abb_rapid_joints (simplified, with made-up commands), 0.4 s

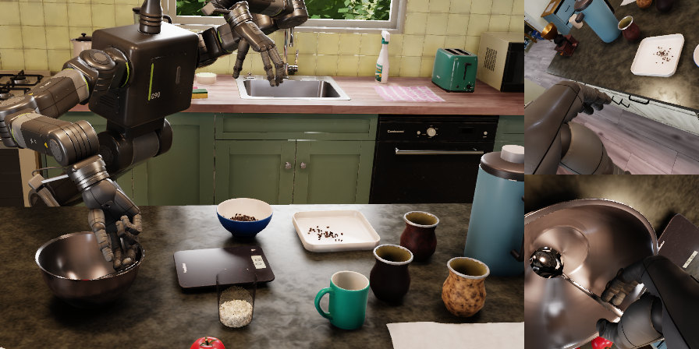R joints 70 74 -48 63 87 -65 -133, 566 -665 92, 68 -52 -51, 4 72 -69, 22, tips 15 30 124, 24 64 125, 7 69 125, -10 41 63, -22 40 56. L joints 126 14 -79 104 83 -101 89, 436 -34 291, 0 0 -100, -100 0 0, 96, tips 15 12 123, 21 -106 124, 4 -106 125, -13 -107 122, -28 -104 102. Torso joints 184. Camera 1306 -1359 650, -50 79 -37, 84 55 4
T_ROB_R: MoveAbsJ [69.6,74.0,-48.4,63.1,87.2,-64.5,-133.3], v10, fine, tool0;
T_ROB_R: g_MoveTo 22.2;
T_ROB_R: Set_thumb [14.6,29.7,124.5];
T_ROB_R: Set_index [23.5,64.4,125.3];
T_ROB_R: Set_middle [6.5,69.4,124.7];
T_ROB_R: Set_ring [-10.3,40.7,63.1];
T_ROB_R: Set_little [-21.8,40.3,56.4];
T_ROB_L: MoveAbsJ [126.4,13.6,-79.0,104.2,82.7,-100.6,89.0], v10, fine, tool0;
T_ROB_L: g_MoveTo 96.0;
T_ROB_L: Set_thumb [15.0,12.0,123.1];
T_ROB_L: Set_index [21.1,-105.6,124.2];
T_ROB_L: Set_middle [4.0,-106.2,125.3];
T_ROB_L: Set_ring [-12.6,-106.9,121.5];
T_ROB_L: Set_little [-28.1,-104.4,102.2];
Set_torso [184.1];

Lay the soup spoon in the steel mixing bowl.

T_ROB_R: MoveAbsJ [73.3,78.2,-49.6,70.3,87.4,-68.3,-128.4], v150, fine, tool0;
T_ROB_R: g_MoveTo 20.6;
T_ROB_R: Set_thumb [14.6,29.4,124.5];
T_ROB_R: Set_index [23.5,64.2,125.3];
T_ROB_R: Set_middle [6.8,65.1,125.5];
T_ROB_R: Set_ring [-10.2,40.7,66.2];
T_ROB_R: Set_little [-20.9,40.0,58.8];
T_ROB_L: MoveAbsJ [126.3,13.7,-79.0,104.3,82.7,-100.6,89.0], v10, fine, tool0;
